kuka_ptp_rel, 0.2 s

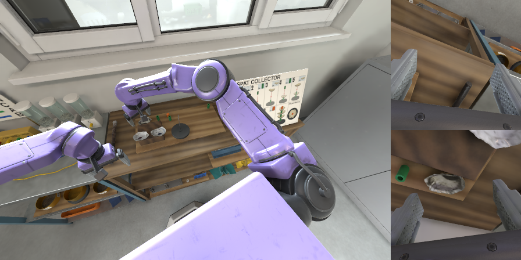R joints 114 -2 44 61 -37 -63 46, 644 -3 113, 27 6 -96, -33 94 -4, 89. L joints 127 43 51 120 86 80 -138, 423 155 125, 0 0 -100, 0 100 0, 94. Torso joints 634. Camera 114 -35 621, 51 -29 -81, -48 -87 0

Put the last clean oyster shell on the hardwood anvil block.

R: PTP_REL {A1 -0.10, A2 -1.74, A3 -3.69, A4 -1.27, A5 -0.65, A6 3.26, A7 9.82}
L: PTP_REL {A1 0.05, A2 0.03, A3 0.01, A4 0.04, A5 0.01, A6 0.03, A7 0.00}
